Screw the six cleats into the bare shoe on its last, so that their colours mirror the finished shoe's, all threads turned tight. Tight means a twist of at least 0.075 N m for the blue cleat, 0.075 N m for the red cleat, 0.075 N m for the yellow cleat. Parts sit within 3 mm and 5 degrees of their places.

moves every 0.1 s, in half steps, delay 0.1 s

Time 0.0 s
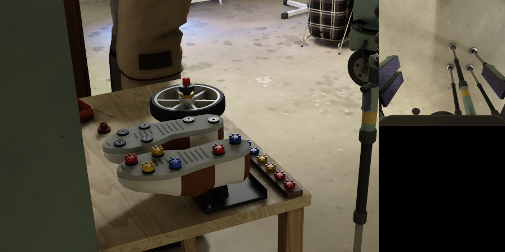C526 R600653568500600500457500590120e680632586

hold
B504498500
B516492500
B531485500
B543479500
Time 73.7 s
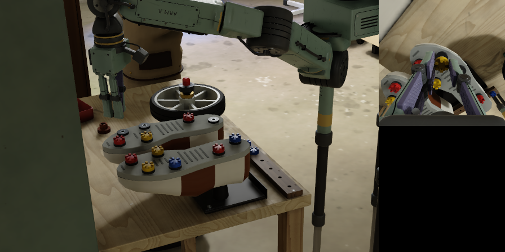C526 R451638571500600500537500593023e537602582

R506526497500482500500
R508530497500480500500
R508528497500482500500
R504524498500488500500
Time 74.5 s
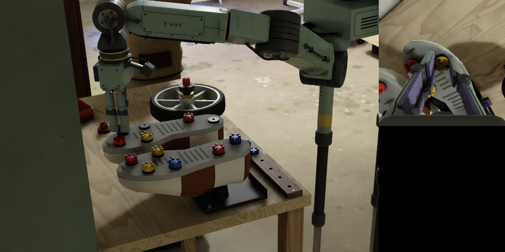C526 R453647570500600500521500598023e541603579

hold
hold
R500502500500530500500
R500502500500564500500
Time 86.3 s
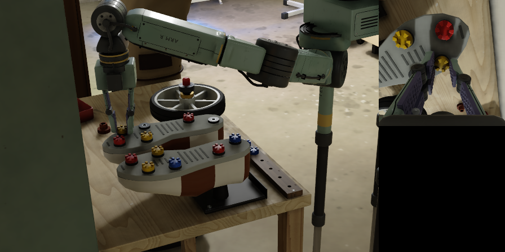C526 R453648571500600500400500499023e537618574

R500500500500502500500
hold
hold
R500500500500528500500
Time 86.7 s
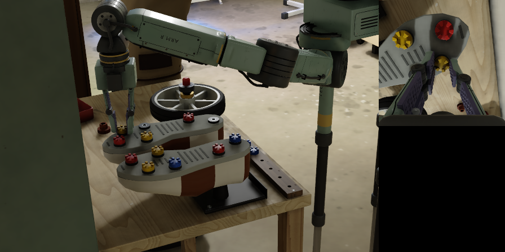C526 R453648571500600500400500499023e538618573

R500500500500560500500
R500500500500584500500
R500500500500592500500
R500500500500588500500
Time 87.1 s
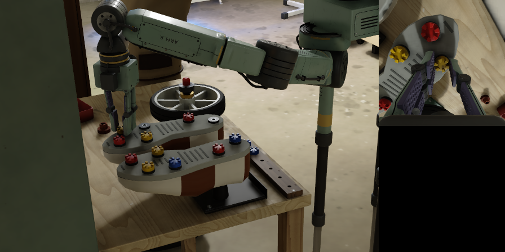C526 R453648571500600500410500543023e537618573

R498500500500578500500
R498500500500566500500
R500500500500556500500
R500500500500546500500
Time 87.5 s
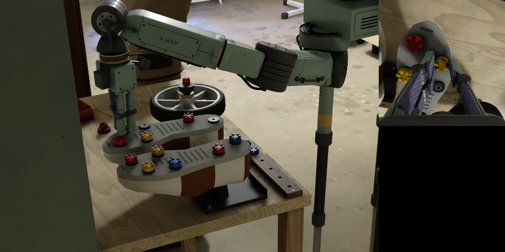C526 R453648571500600500448501585023e537620573

R500500500500532500500
R498500500500520500500
hold
R500500500
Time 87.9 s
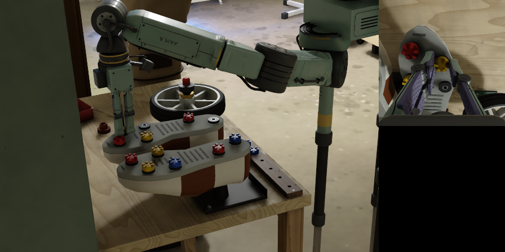C526 R453648570500600500462500592023e537620573

hold
R500500500500500500510
R500500500500500500508
hold
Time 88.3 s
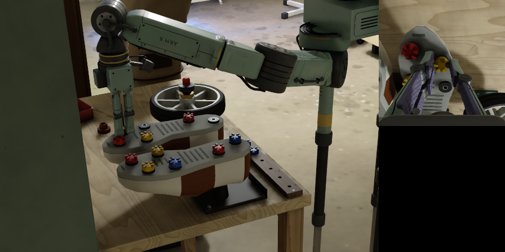C526 R453648571500600500462500593028e537620573

hold
R500496500500498500505
R502480500500490500500
R508462503500480500500
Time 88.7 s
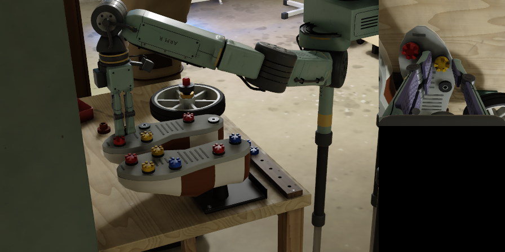C526 R453647570500600500461500592035e537620573

R535458510500468500500
R567464517500458502500
R594478522500454502500e600466465
R608492528502454500500e614464468
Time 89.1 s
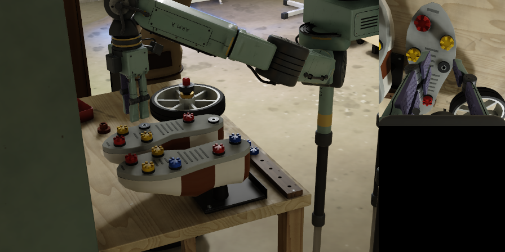C526 R462639573499600499439500580036e543616571

R617500533502452498500
R615502531502452498500
R615500531502452498500
R615500531502452498500
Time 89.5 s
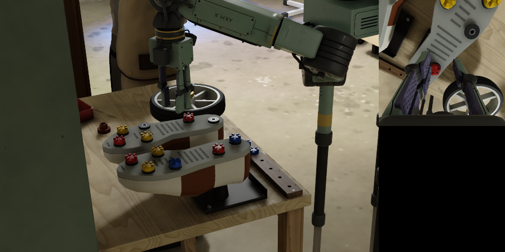C526 R489639580499600499414500551036e572610565

R617500531502452498500
R617502531502452498500e615486512
R613506530502454498500e607500512
R611518530502452498500e605512513
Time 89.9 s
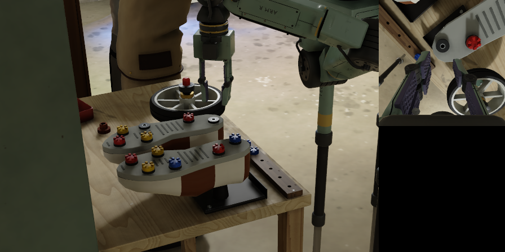C526 R509639586499600499403499523036e590608566

R592548524502452498500
R571578518502452498500
R545596511502452498500
R521598506502454498500
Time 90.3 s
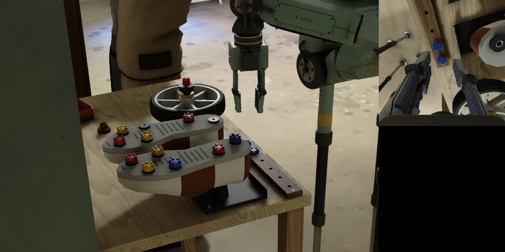C526 R527651591499600499401499488036e610612569

R508584503502464498500e520508504
R502570500500474500500
R502552500500486500500
R500538500
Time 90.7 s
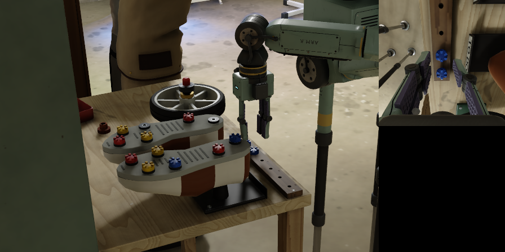C526 R529668591500600500406500465036e616614570

R498520500
hold
hold
hold
hold
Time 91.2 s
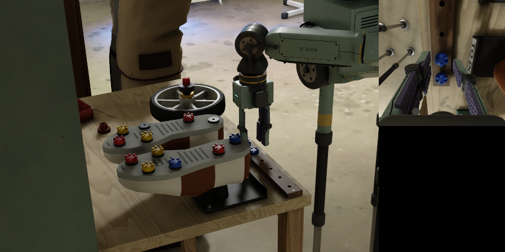C526 R529672591500600500407500464036e616616569

R500510500
R500518500
R500522500
R500520500500500502496
R500514500
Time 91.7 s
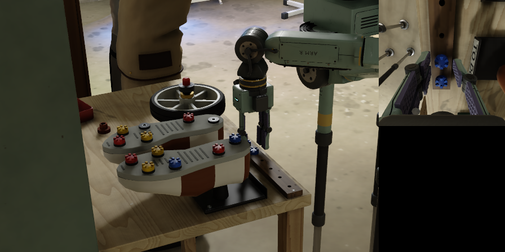C526 R529675591500600500407500464036e616618569

R500510500500498500483
R500506500500496500500
R500502500500496500500
R500500500500496500500
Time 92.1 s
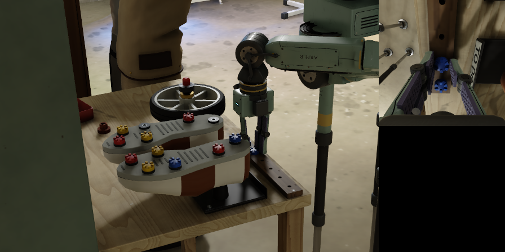C526 R529677591500600500407500463023e616619569

hold
R500500500500500500494
hold
hold
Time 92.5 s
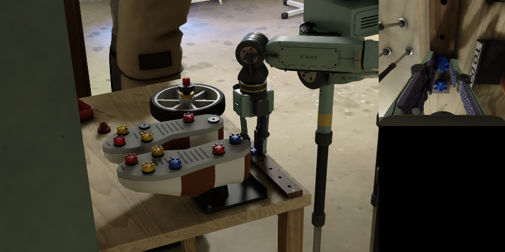C526 R529677591500600500408500462023e616618569

R500492500
R500480502
R500470500
R500464500500496500500
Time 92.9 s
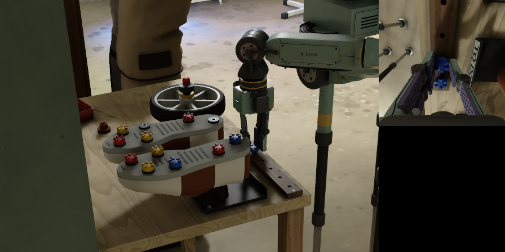C526 R529674592500600500408500462023e616617569

R500456500500476500500e499478510
R500448500500452500500e497482508
R500440500500422498500e495482506
R500436500500400500500e492486503
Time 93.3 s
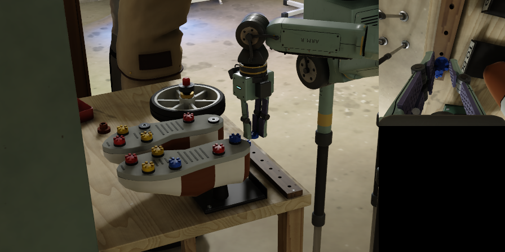C526 R529665591499600500419499441023e616614571

R498434500500388500500e488488501
R494434497500386500500e480492496
R488436495502386500500e472490495
R481438492500386500500e461496486
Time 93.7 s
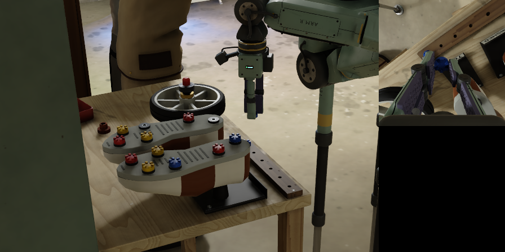C526 R527649591499600500497500400023e613611570

R471444489500388500500e452498483
R461452486500384500500e443494486
R454466483500384500500e443492488
R448478480500384500500e447488492
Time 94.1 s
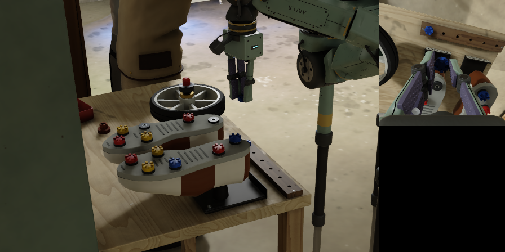C526 R520639588500600500571500430023e602610567

R450492481500386500500e454486497
R454500483500386500500e462488500
R459502486500386502500e466494498
R463500486498386502500e470496497
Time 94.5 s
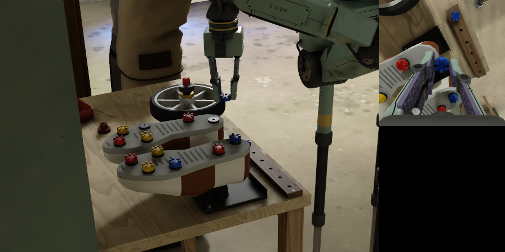C526 R511638585500600500600500495023e595608567

R469500489498388500500e476490501
R473502491500390500500e481486506
R479502492500406502500e486494502
R485500494500434502500e490496501
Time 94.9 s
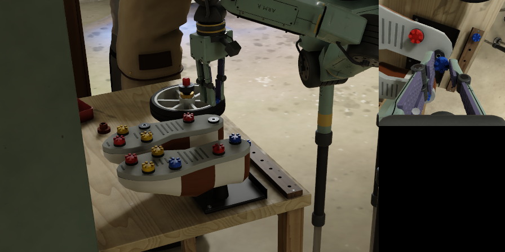C526 R505638582500600500574500568023e589606567

R492500497500464500500e496496502
hold
R500500500
hold
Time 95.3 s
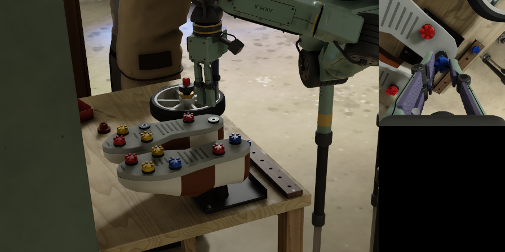C526 R503638582500600500556500583023e588605567

R500502500500500500500
R502510498500496500500
R504520496500492500500
R506528497500490500500
R504528496500490500500
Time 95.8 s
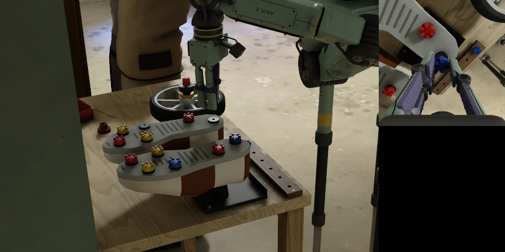C526 R504642581500600500552500585023e589606567

R504526496500492500500
R502520498
R500514498500498500500
R500510500
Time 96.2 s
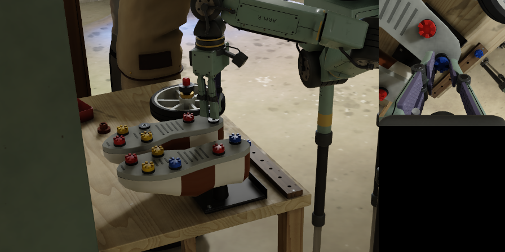C526 R505646581500600500549500587023e591607567

R500510500
R500508500
hold
R500502500
hold
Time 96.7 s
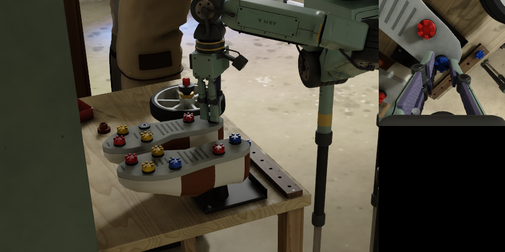C526 R504647581500600500549500587023e591608566

hold
R500502500500532500500
R500502500500566500500
R500502500500592500500e482548476
R500502500500604500500e488536483
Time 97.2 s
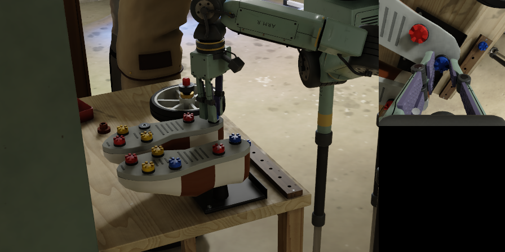C526 R505647581500600500572500569023e590611565

R500502500500612500500e493522491
R500500500500612500500e500502500
R500500500500616500500e496502500
R498500500500616500500e500500500
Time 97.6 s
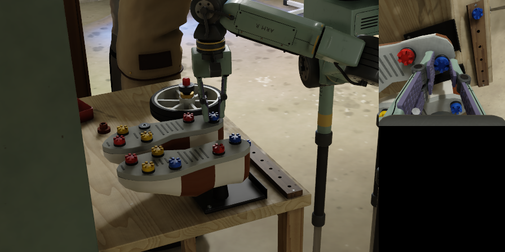C526 R505647581500600500600500497023e588615563

R498500500500614500500e500498500
R498500500500610500500e498504498
R498500500500612500500e500498500
R498500500500612500500e498502500
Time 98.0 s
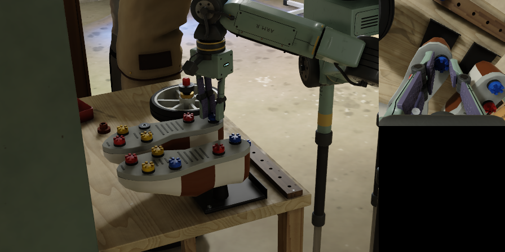C526 R505647581500600500566500425023e588616562

R498500502500614500500e500500500
R498500502500614500500e500500500
R498500502500614500500e498500500
R498500502500612500500e500498500
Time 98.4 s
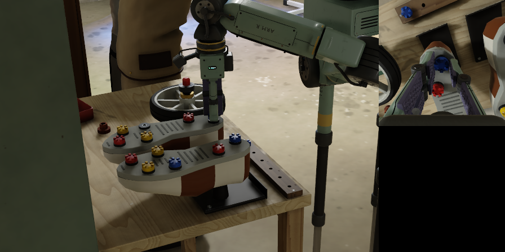C526 R505647581500600500490500400023e588616562

R498500502500612500500e498502500
R500500502500614500500e500500500
R500500502500612500500e500500500
R500500502500612500500e498504498
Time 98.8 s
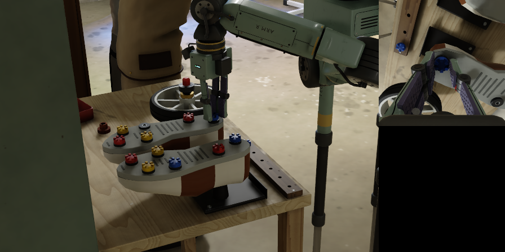C526 R505647580500600500421500439023e588616562

R500500502500612500500e500496502
R500500502500612500500e500500500
R500500502500612500500e500500500
R500500502500612500500e500500500
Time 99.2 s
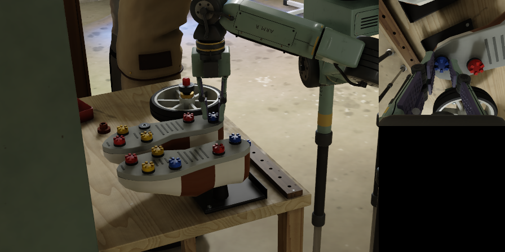C526 R504647581500600500401500516023e588616562

R500500502500612500500e502504498
R500500502500614500500e502498500
R502500502500612500500e496508498
R502500502500610500500e500504498
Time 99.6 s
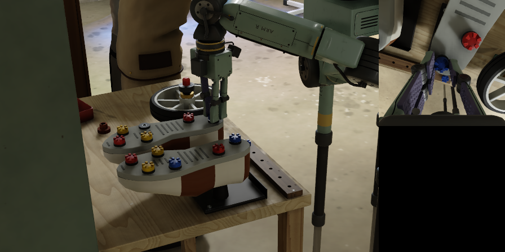C526 R504647581500600500443500582023e588616562

R500500500500600500500e496508498
R500500500500580500510
R500500500500546500508
R500500500500506500500
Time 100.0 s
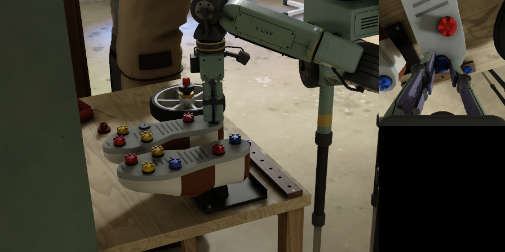C526 R504647581500600500505500600026e587618561

R502500500500466500500
R500500500500436500500
R500500500500412500500e518456518
R500500500500396500500
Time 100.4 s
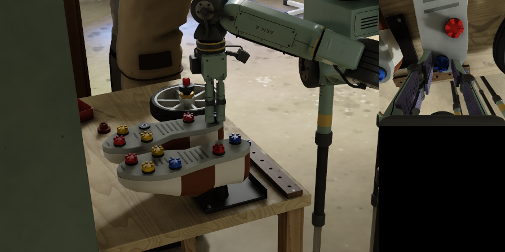C526 R504648581500600500475500597031e588617562

R500498500500392500500
R500500500502388500500e509476513
R500500500502386500500e504496502
R500500500500388500500e504496502
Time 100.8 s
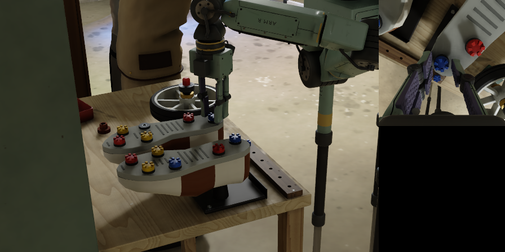C526 R504648581500600500414500550031e591608566

R500500500500388500500e500500500
R500500500500388500500e498508496
R500500500500390500500e500502500
R500500500500390500500e500500500
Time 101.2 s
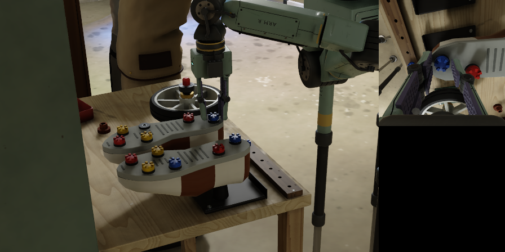C526 R504648581500600500404500473031e591608566

R500500500500388500500e504496502
R500500500500388500500e502498500
R500500500500386500500e498506496
R500500500500388500500e500502498
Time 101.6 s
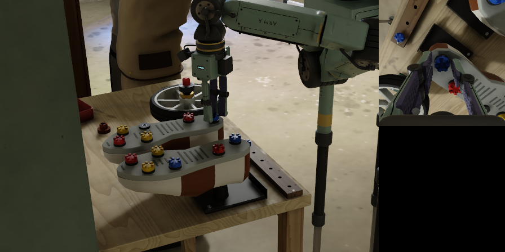C526 R504647581500600500453500412031e591608566

R500500500500390500500e502498502
R500500500500388500500e500498502
R500500500500386500500e500502500
R500500500500390500500e498504498
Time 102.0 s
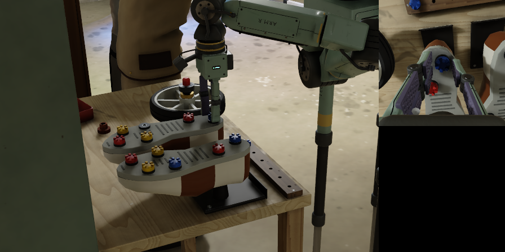C526 R504647581500600500533500405031e591608566

R500500500500390500500e498504498
R500500500500390500500e502494502
R500500500500390500500e500498500
R500500500500388500500e498504498
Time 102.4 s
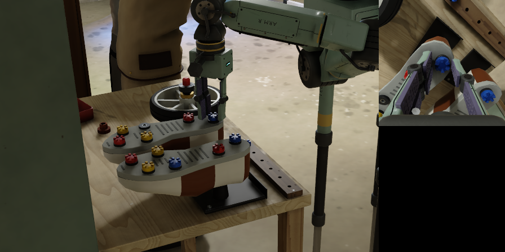C526 R504648581500600500590500457031e591608566

R500500500500388500500e500500500
R500500500500390500500e500500500
R500500500500388500500e502496502
R500500500500392500500e500498502
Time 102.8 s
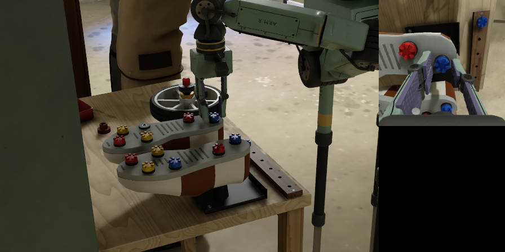C526 R504647581500600500593500536031e591608566

R500500500500404500500e502496502
R500500500500418500488e498504498
R500500500500448500500
R500500500500476500500
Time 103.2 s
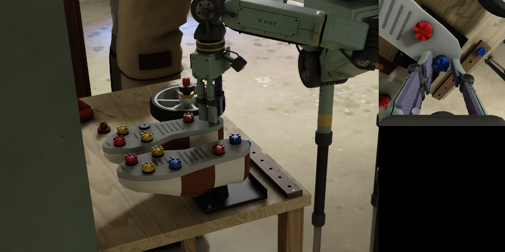C526 R504648581500600500553500585028e591608566

hold
hold
hold
R500500500500500500494
R500500500500516500500e495516491
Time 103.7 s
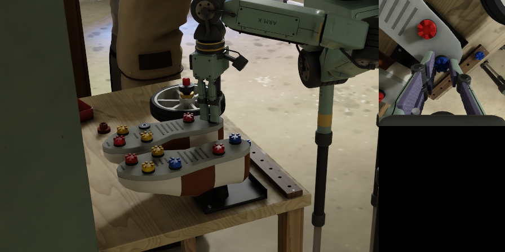C526 R504648581500600500547500588023e591607567

R500500500500548500500
R500500500500578500500
R500500500500598500500
R500500500500608500500e491522489
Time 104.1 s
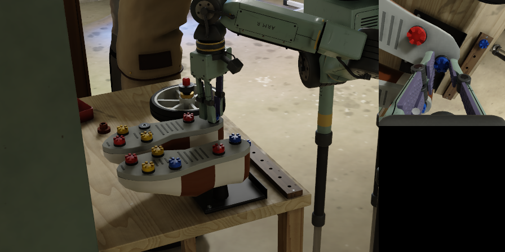C526 R504648581500600500578500563023e590612564

R500500500500612500500e498506498
R500500500500614500500e498502500
R500500500500614500500e500496502
R498500500500614500500e498502498
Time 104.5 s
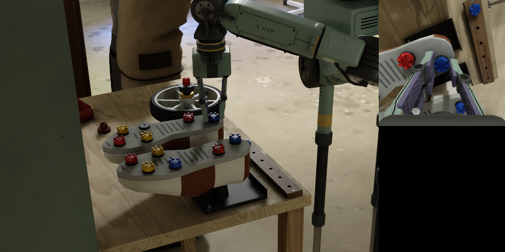C526 R505648581500600500599500487023e588616563

R498500500500612500500e498500500
R498500500500614500500e498500500
R498500500500612500500e498500500
R498500500500612500500e500496502
